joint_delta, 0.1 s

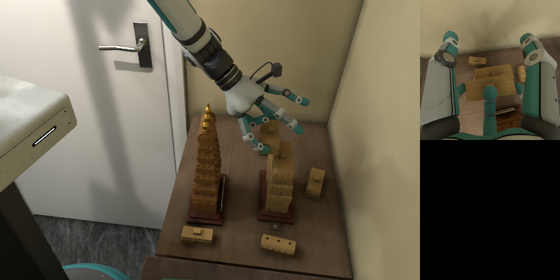R joints -60 43 104 93 -36 92, 501 465 219, 71 5 -70, -49 -68 -55, 100, tips 0 -93 146, 85 -28 146, 35 48 147, 12 -17 93, -57 -17 147. Torso joints 781. Base. Camera 623 -163 753, -31 67 -67, 91 42 0

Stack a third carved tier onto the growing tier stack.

R519507501478508512485t500500500i500500500m486488498r500500500l516510498 B500500500
